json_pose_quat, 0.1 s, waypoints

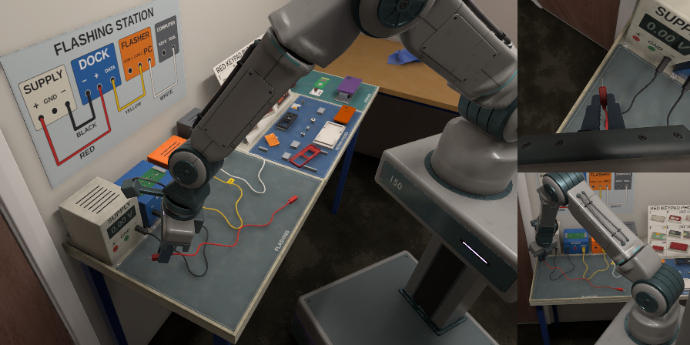R 652 -145 84, 31 -8 -95, -27 -96 -1, 9. Base. Camera 720 322 666, -37 -67 -64, -89 45 5
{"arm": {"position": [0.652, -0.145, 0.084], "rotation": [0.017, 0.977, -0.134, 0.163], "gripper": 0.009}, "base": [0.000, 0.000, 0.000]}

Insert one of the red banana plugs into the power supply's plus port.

{"arm": {"position": [0.670, -0.161, 0.082], "rotation": [0.038, 0.955, -0.247, 0.160], "gripper": 0.000}}
